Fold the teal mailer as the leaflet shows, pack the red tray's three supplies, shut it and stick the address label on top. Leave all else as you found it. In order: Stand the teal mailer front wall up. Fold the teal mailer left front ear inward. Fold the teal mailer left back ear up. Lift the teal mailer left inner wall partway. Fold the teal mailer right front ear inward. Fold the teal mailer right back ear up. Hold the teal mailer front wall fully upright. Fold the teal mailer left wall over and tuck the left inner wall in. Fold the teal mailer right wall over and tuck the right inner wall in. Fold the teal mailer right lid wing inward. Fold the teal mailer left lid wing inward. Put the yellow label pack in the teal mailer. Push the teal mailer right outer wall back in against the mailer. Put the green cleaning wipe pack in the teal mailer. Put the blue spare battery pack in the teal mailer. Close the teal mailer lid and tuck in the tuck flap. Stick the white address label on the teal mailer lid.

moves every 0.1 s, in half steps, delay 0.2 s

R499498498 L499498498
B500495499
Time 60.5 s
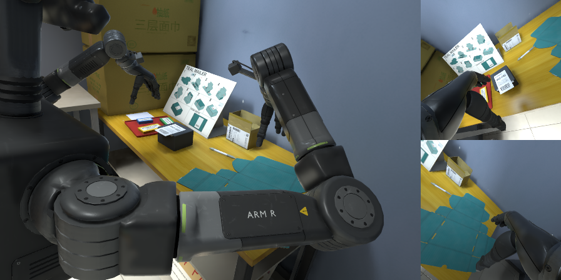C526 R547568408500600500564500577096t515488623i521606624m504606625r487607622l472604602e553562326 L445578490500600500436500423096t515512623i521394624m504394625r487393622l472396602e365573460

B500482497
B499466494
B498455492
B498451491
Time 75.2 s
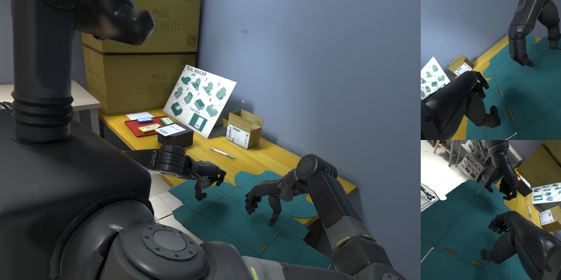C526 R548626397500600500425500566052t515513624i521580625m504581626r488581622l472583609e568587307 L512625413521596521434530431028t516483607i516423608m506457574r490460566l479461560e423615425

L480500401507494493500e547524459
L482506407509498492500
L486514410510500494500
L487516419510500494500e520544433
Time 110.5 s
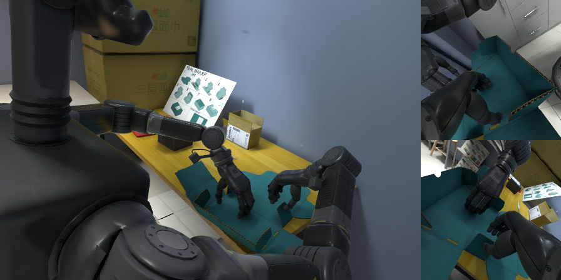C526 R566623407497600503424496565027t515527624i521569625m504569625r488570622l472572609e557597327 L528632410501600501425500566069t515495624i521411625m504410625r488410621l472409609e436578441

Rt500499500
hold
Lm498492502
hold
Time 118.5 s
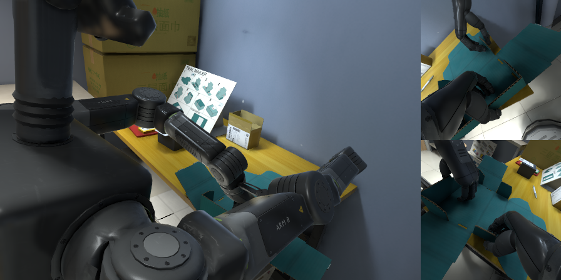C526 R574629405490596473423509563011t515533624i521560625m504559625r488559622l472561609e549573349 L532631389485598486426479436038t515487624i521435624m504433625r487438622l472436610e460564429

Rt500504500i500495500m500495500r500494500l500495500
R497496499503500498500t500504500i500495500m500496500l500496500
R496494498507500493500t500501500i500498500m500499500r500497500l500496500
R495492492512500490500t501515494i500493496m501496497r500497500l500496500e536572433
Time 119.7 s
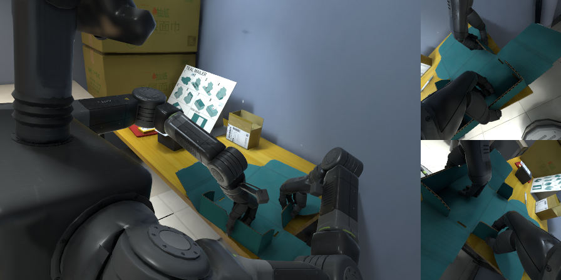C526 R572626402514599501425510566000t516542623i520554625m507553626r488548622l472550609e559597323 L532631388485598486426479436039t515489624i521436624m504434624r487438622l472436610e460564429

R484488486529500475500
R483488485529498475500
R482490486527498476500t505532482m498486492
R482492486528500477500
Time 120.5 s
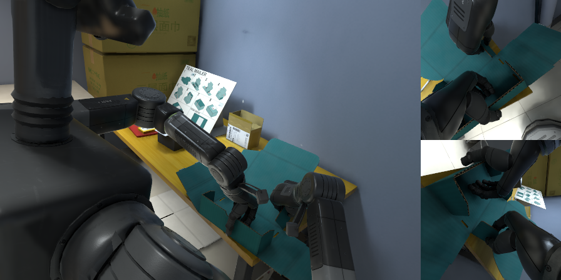C526 R568623398546581537429508570000t516542623i520553625m507553626r488548622l472549609e557610297 L532631388485598486426479436039t515490624i521437624m504434624r487438622l472436610e460564429

R482500486527500476500
R482502486529500475500
R483504485529500475500m498485491
R483506485529500475500
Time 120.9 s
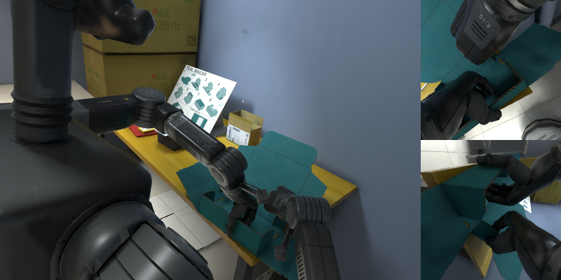C526 R566622395558563552430506571000t516542623i520553625m507553626r488548622l472549609e553615285 L532631388485598486426479436039t515490624i521437624m504434624r487438622l472436610e460564429

R484506486528500473500
R487506487522500479500
R491504494511500488500
hold
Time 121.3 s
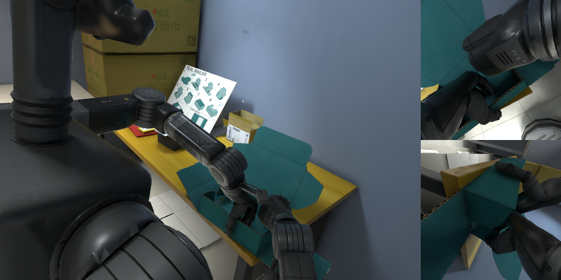C526 R563622393567541562431504572000t515542623i520553625m506553626r488548622l472549609e545621274 L532631388485598486426479436039t515489624i521437624m504434624r487438622l472436610e460564429

R498500501
hold
R498500501502500499500
R496502498506500494500
R494504494510500489500t506531483
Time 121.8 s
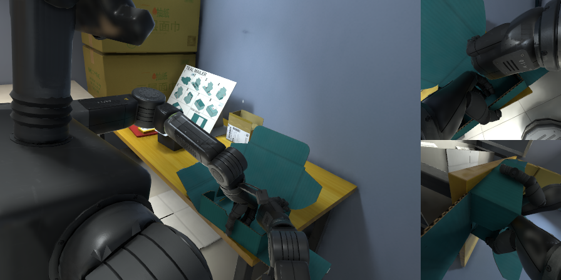C526 R563623392568537563431504572000t515542623i520553625m506553626r488548622l472549609e543622271 L532631388485598486426479436039t515489624i521437624m504434624r487438622l472436610e460564429

R491504494511500488500
R491506494510500489500
R492510495502500499500
R495518496493500507500
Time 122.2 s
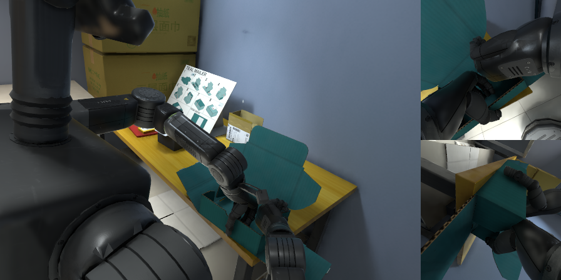C526 R562623391570528565431503572000t516542623i520553625m506553626r488548622l472549609e539624268 L532631388485598486426479436039t515489624i521437624m504434624r487438622l472436610e460564429

R495524496488500510500
R495526496486500511500
R496526498489500509500
Rt506534480i499479489m499488494 Lt500499500
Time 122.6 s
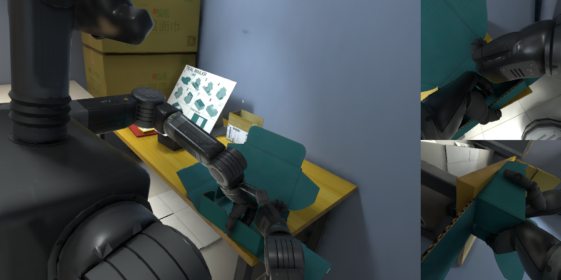C526 R562623391569532565431503572000t514542623i520553625m506553625r488548622l472549609e541623269 L532631388485598486426479436039t515489624i521437624m504434624r487438622l472436610e460564429

hold
hold
hold
R499524498486500509500e504500507
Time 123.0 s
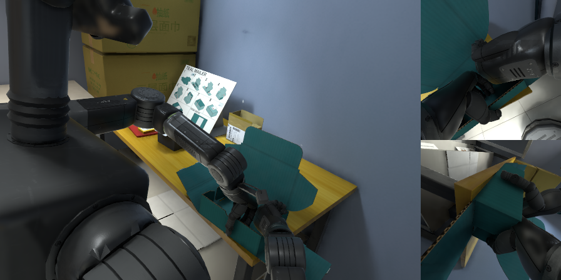C526 R561624390568536564431503572000t513542623i522554626m504553625r488548622l472549609e541622269 L532631388485598486426479436039t515489624i521436624m504434624r487438622l472436610e460564429

R496526498481500514500e512496511
R496526498482500513500e511496510
Re502498503
hold
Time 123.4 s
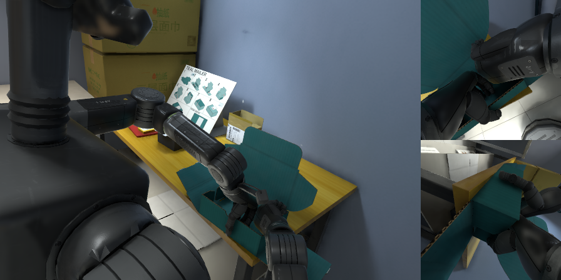C526 R561624390566542562431503572000t512542622i522554626m503553625r487548622l472549609e543622270 L532631388485598486426479436039t515489624i521436624m504434624r487438622l472436610e460564429

hold
hold
R497520499
R497516499
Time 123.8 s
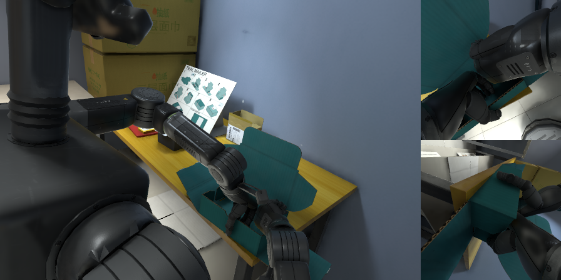C526 R561624390566542562431503572000t512542622i522554626m503553625r487548622l472549609e543621270 L532631388485598486426479436039t515489624i521437624m504434624r487438622l472436610e460564429

hold
R497516499
hold
hold
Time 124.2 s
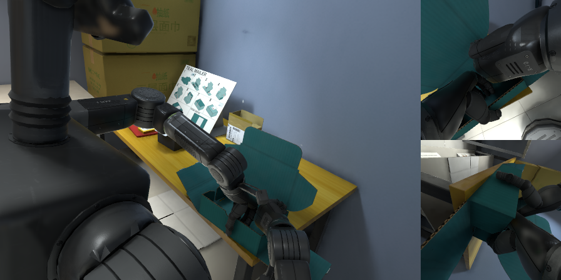C526 R561624390566543561431504572000t512542622i522554626m503553625r487548622l472549609e543621271 L532631388485598486426479436038t515489624i521437624m504434624r487438622l472436610e460564429

hold
R496518498489500509500
R496518498486500511500
hold
R493520497
hold
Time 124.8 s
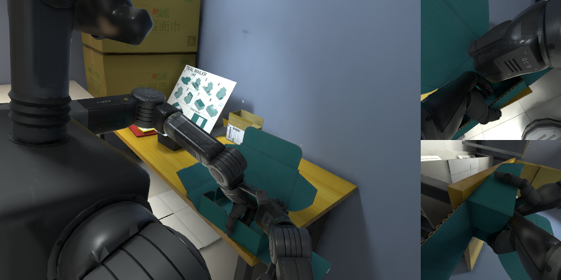C526 R561624390565547560430504572000t512542622i522554626m503553625r487548622l472549609e545620272 L532631388485598486426479436038t515489624i521437624m504434624r487438622l472436610e460564429

hold
hold
Li500495501m500497501r500498500l500498500
Lt500500501i500489501m499491501r500490501l500490501
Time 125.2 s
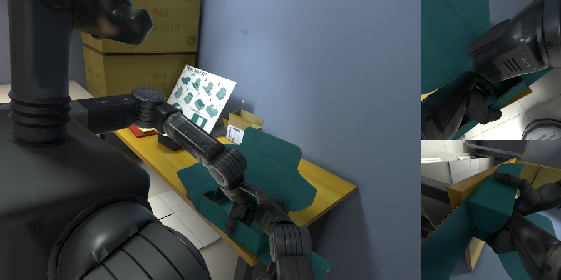C526 R561624390565547560431504572000t512542623i522554626m503553625r487548622l472549609e545620272 L532631388485598486426479436038t515489624i521437624m504434624r487438622l472436610e460564429

Lt500501500i500482501m500488501r500486501l500486500
Rt508533481i497478489m502489494r502493496 Li500481501m500487501r500482500l500484500
Li500479502m500484502r501492500l500488499
R497518499 Li500478502m500483502r500491499
Li500477501m499483502r500491499
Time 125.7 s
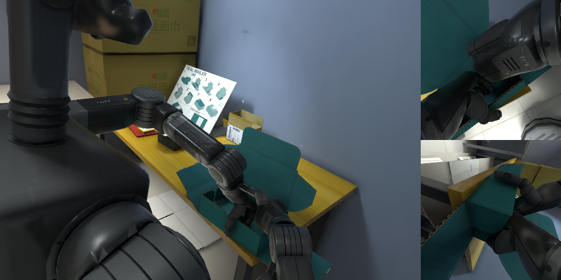C526 R560624390565548560431504572000t512542623i522554626m504553625r487549622l472549609e545620272 L531631387484598486426479436044t515490624i521432623m504429623r487426622l472421610e460564429

Rr501495497 Li500475500m499483501r500493499
Li500475500m499484502r500498500
R498518501494500506500 Li501476499m500486502r500501500
Li501477499r500502500
